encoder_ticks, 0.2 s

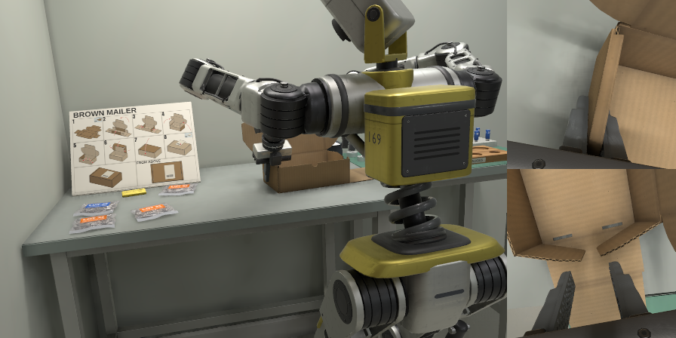R joints 106 32 -111 82 112 -74 -47, 516 -144 103, 0 14 -99, 100 2 0, 38. L joints 107 27 -125 100 73 -54 82, 527 124 31, 42 1 -91, 2 -100 0, 9. Torso joints 337. Base. Camera -792 494 386, 95 -23 -23, -25 -97 -7
3255,2410,780,2976,3317,1203,1519,38,3260,2358,622,3182,2879,1434,2978,9,337,0,0,2048

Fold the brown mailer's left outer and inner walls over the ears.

3252,2375,779,2967,3310,1202,1545,38,3255,2423,626,3201,2864,1435,2936,7,337,0,0,2048
